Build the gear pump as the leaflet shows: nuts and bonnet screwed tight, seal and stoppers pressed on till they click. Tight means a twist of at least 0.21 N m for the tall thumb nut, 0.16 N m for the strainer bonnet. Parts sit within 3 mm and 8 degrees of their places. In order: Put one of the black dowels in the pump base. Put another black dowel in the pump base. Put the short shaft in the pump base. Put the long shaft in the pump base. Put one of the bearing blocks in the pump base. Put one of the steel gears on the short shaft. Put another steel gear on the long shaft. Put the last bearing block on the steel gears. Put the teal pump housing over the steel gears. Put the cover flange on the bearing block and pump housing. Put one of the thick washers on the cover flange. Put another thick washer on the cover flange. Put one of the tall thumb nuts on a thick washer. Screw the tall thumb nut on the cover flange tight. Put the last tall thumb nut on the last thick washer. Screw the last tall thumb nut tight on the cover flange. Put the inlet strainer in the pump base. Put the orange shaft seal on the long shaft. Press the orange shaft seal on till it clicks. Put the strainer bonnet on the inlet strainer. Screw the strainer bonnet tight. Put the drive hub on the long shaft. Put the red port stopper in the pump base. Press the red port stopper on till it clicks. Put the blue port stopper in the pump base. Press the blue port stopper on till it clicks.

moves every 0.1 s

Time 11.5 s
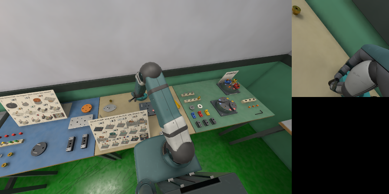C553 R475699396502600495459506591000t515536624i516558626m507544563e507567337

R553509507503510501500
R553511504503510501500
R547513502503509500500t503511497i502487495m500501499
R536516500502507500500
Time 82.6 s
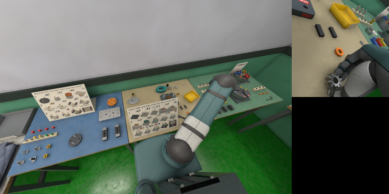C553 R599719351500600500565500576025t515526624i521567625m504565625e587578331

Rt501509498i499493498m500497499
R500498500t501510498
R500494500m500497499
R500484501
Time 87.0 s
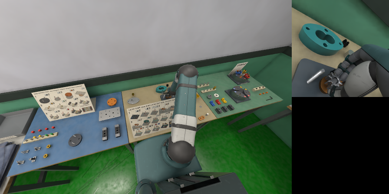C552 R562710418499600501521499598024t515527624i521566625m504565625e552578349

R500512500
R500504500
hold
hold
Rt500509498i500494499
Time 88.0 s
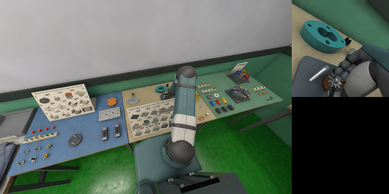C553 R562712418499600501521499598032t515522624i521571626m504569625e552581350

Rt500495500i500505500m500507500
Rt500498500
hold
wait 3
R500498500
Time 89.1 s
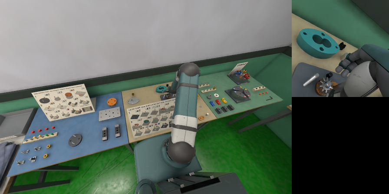C552 R562702419499600502521499598040t515519625i521575626m504575625e551574347

R500471500
R502470502
R510472513499499498500
R519476526499497496500
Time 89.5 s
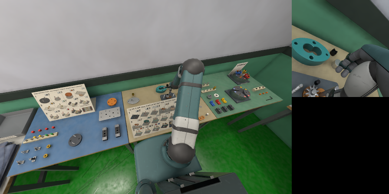C552 R565689423501600501519499598040t515519625i521574626m504575625e551566342

R527484537498496495500
R531492542498496494500
R533496544499496494500
R533498544500495494500
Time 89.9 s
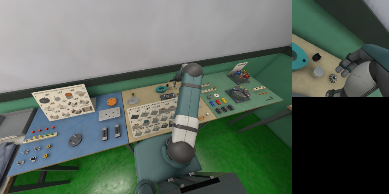C553 R578685441510600498513500599040t515519625i521575626m504575625e555574346

R534500544500495493500
R533502543500495494500
R528503537500496494500
R522503529501496495500
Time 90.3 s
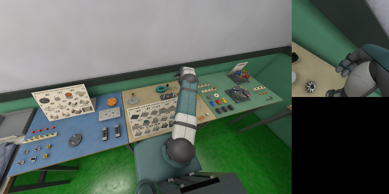C553 R591686457518598498506501600040t515519625i521575626m504575625e560595352

R513502516
hold
hold
hold
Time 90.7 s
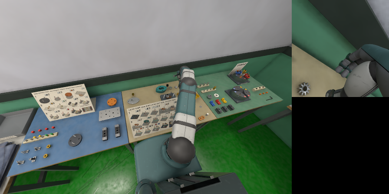C552 R594686460520598499505500600040t515519625i521575626m504575625e562602353

hold
R500504500e499504501
R500512500e500513500
R500520500e500521500
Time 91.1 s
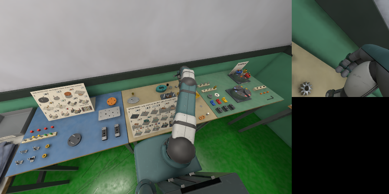C552 R594686460520598499505500600040t515519625i521575626m504575625e562601353

R500524500e500525500
R500527500e500526501
R500527500e500526501
R500523500e500523500
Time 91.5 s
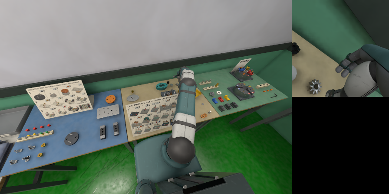C553 R594688460520598499505500600040t515519625i521575626m504575625e562602353

R500520500e500521500
R500515500e500517499
R500508500
hold
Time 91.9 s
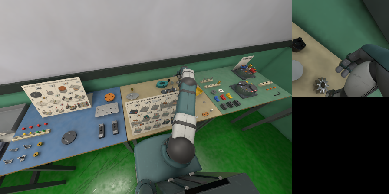C553 R594686460520598499505500600040t515519625i521575626m504575625e562602353

hold
hold
hold
Rt500498500i500502500m500501500
R499500499t500497500i500503500m500503500
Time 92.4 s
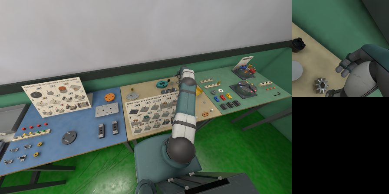C553 R594687460520598499505500600042t515518625i521575626m504575625e562602353

hold
hold
hold
hold
R500516500
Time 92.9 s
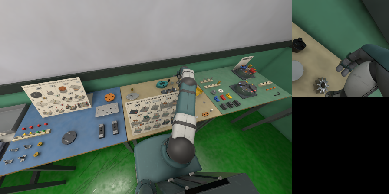C552 R594687460520598500505499600046t515516625i521577626m504578625e561602353

R500530499
R500529499
R501519500
R500509500
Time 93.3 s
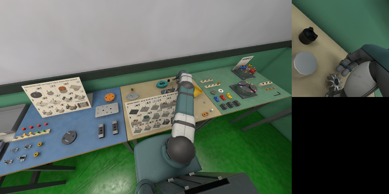C552 R594698460520598499505500600046t515516625i521577626m504578625e562610354

R500503500
hold
hold
Rt500506500i500495500m500495500
hold
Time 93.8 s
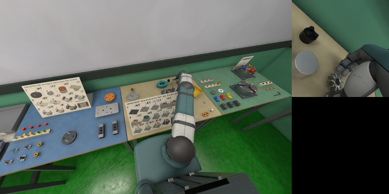C553 R594698460520598499505500600044t515517625i521576626m504577625e562611354

Rt500506500i500494500m500495500
Rt500505500i500494500m500495500
Rt500504500i500494500m500495500
Rt500504500i500494500m500495500
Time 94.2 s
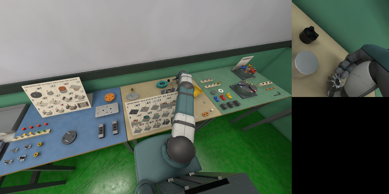C553 R594698460520598499505500600030t515524625i521569626m504570625e562611354

Rt500500499i500499500m500495500
Rt500502500i500498500m500499500
Rt501507498i500495498m501499499
Rt501513498i500492498m501498499
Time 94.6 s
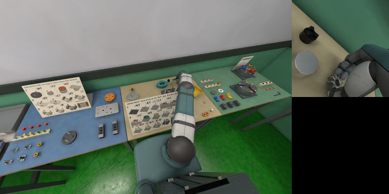C553 R594698460520598499505500600028t515524625i521567626m504568625e562611354

Rt501513497i499492498
Rm500495499
Rm500494498
hold
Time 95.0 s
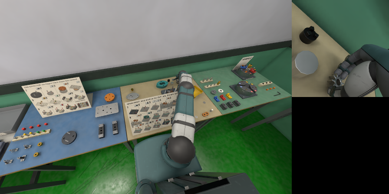C553 R594698460520598499505500600024t515527624i521565625m504568626e562611354

hold
R500496500
R499490499
R495479493
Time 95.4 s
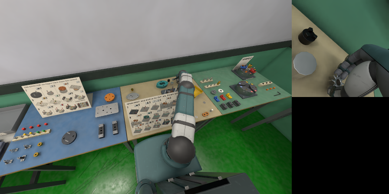C553 R594697460520598499505500600024t515527624i521565625m504568625e562609354

R490469485500499500500
R484466476t500511497i500494498
R480468469499498500500t500512497i500493498
R478471466
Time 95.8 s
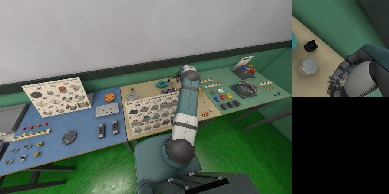C553 R587683450520598500503499600024t515527624i521565625m504568625e559584349

R477473465499498501500
R476475465498498500500
R475477464498497500500
R475480462
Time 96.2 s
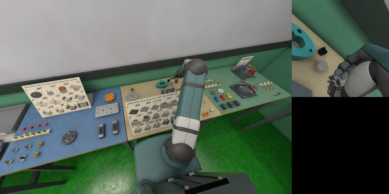C553 R577672435520598500499500600024t515527624i521565625m504568625e554564340

R475483463499498501500
R479492469499498500500
R484500477499498500500
R491503488
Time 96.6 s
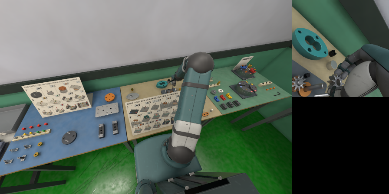C552 R568668421520598501496500600024t515527624i521565625m504568625e549553331

hold
hold
R500500500499500500500
hold
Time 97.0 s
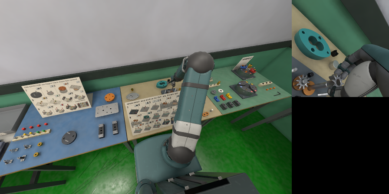C553 R567668420519598500496501600024t515527624i521565625m504568625e549553331

hold
R500505500t499508498i500497499m500495498
R499510500
R499512500
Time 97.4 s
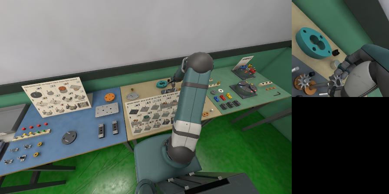C553 R567671420519598500496501600025t515526624i521565625m504568625e549554332

R500511500
R500513500
R500517500
R500519501
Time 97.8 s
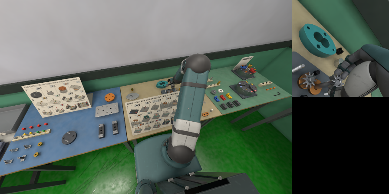C553 R567677420519598500496501600025t515526624i521565625m504568625e550557335

R500520502
R499519502
R499518502
R500515500
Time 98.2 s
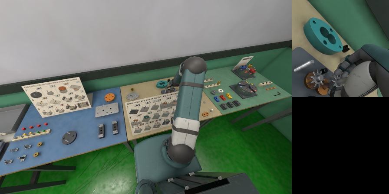C553 R567685421519598500495501600025t515526624i521565625m504568625e551563340

R500512500
R500510499
R500508497
R500505498
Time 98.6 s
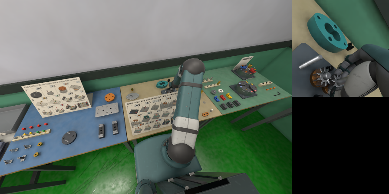C553 R567690420519598500496501600025t515526624i521565625m504568625e551566342

R500502499
hold
hold
Rt500507499i500498500m500496499
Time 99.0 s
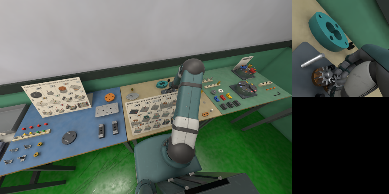C553 R567691420519598500496501600025t515526624i521565625m504568625e551566342

Rt500502500i500499500m500499500
Rt500499500i500501500m500501500
Rt500497500i500503500m500503500
Rt500495500i500505500m500505500
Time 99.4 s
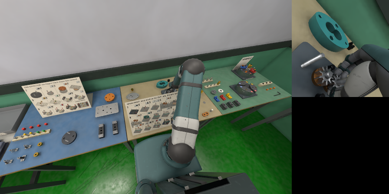C553 R567691420519598500496501600028t515524624i521566625m504570625e551566342

Rt500494500i500508500m500506500
Rt500496500i500506500m500503500
hold
hold
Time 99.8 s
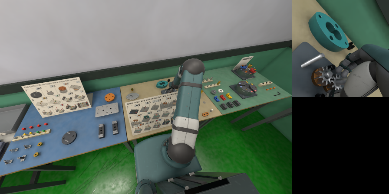C553 R567691420519598500496501600039t514519624i521574625m504574625e551566342

hold
R500499500
R500493500t501500500
R500485500
R500472500
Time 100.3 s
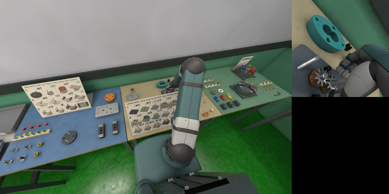C553 R567686420519598500496501600039t515519624i521574625m504574625e551564340

R500461500
R500461500
R500469500
R500483500
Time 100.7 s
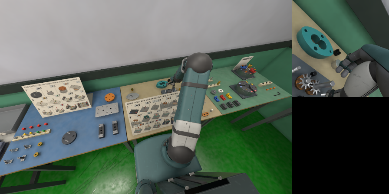C552 R567671420519598500496501600039t515519624i521574625m504574625e549555333

R500494500
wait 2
Ri500501500
Rt500497501i500505501m500496498
Rt500487502i498515502m501483487
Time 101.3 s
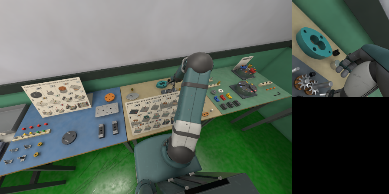C553 R567670420519598500496501600040t515519624i521575625m504573625e549554332

Rt500477500i496523500m501471467
Rt500474498i495524498m502476459
Rt500480497i496517497m501488465
Rm501498485
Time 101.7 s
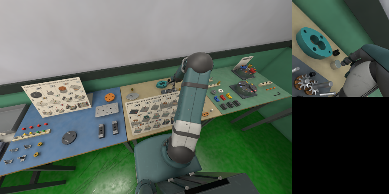C553 R567670420519598500496501600067t515491624i516603625m506544582e549554332

Rm500499493
Rt500499500m500500496
R503500499t500505501i500490501
R516501495500501498500t500512502i500483502
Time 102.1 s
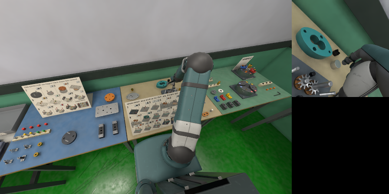C553 R567670420519598500496501600070t515488623i515603624m506544574e549554332

R531502491500502497500t500513501i500485501
R543503486501502495500t500512500i500487500
R549504481501503494500t500507500i500496500
R550505477500503494500i500495500
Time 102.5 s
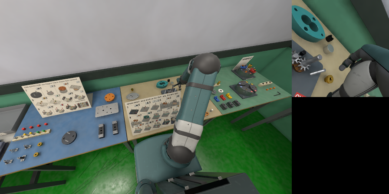C553 R584672414526597500499500600045t515504626i515585625m506544574e556554330

R550506474500503494500t500502498
R549506471500503493500t500497500i500499500
R547506468500503493500t500504500i500494500m500500499
R544506465500504493500i500499500m500499500
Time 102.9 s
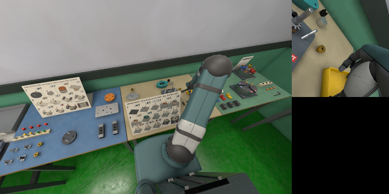C553 R605674402535594498504500600044t515504625i515582626m506544574e564554326

R542507463500504494500t500503500
R539508460499504494500t500503500m500500501
R537509457499504493500t500500499
R534510455499505493500t500504500i500496500m500500499
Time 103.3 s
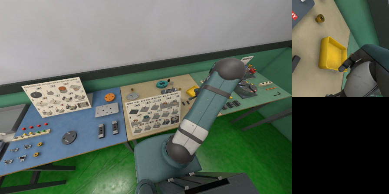C553 R622678385544590496510500599039t515508624i515582625m506543574e572553321

R531511453499505494500i500501500m501500500
R528512452499506494500m501500500
R525514453499506494500t500501500m500500501
R520517460499505495500
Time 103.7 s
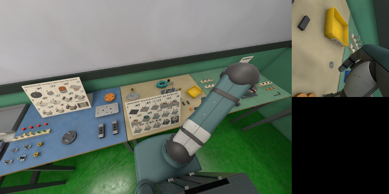C552 R634683365551586491518500598036t515511625i515582625m507543574e580555316

R514518470499503496500
R507512483499502498500
R503504494
hold
